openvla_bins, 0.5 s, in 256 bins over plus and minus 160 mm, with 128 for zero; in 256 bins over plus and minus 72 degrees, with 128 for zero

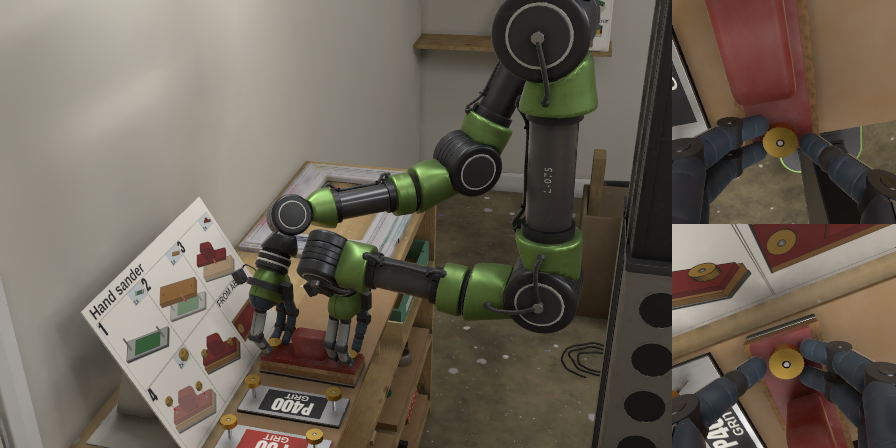R -112 214 1492, 3 89 46, 52 -40 75, 25, tips 0 -22 145, 12 21 147, -12 19 146. L 25 226 1456, 3 89 45, 53 -40 75, 24, tips 0 21 145, 12 -20 146, -12 -20 146. Base. Camera 1781, -3 -89 -45

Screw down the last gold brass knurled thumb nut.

129 128 128 125 65 96 38 128 130 128 128 123 128 128 126 128 126 128 128 126 67 97 36 128 126 129 128 131 128 128 132 128 128 128 128
